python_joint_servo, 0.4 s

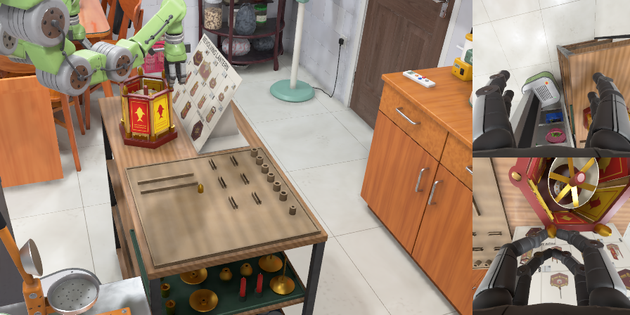R joints -26 21 46 42 132 134 81, 566 45 218, 4 5 -100, 24 97 5, 9, tips 18 -11 145, 18 14 145, -18 6 145, -18 -3 146. L joints 43 -15 59 68 119 149 -131, 372 468 170, 0 0 -100, 89 -46 0, 126, tips 18 74 147, 18 -74 147, -18 -74 147, -18 74 147. Torso joints 848. Base. Camera -231 -1422 1028, 49 67 -56, 82 -56 4
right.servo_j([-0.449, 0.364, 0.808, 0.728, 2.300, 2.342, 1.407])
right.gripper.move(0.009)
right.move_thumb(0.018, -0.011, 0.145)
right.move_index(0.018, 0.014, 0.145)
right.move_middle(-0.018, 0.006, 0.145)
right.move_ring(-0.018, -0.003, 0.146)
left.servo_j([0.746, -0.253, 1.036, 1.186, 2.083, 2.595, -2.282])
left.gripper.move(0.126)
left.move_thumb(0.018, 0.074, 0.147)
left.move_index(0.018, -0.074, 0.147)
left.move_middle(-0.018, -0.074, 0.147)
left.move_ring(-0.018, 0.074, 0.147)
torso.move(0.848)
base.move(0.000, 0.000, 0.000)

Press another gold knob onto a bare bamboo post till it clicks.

right.servo_j([-0.450, 0.367, 0.778, 0.731, 2.316, 2.314, 1.426])
right.gripper.move(0.000)
right.move_thumb(0.018, 0.019, 0.127)
right.move_index(0.018, -0.029, 0.116)
right.move_middle(-0.018, -0.034, 0.113)
right.move_ring(-0.018, 0.039, 0.110)
left.servo_j([0.743, -0.245, 1.033, 1.179, 2.082, 2.595, -2.279])
torso.move(0.847)
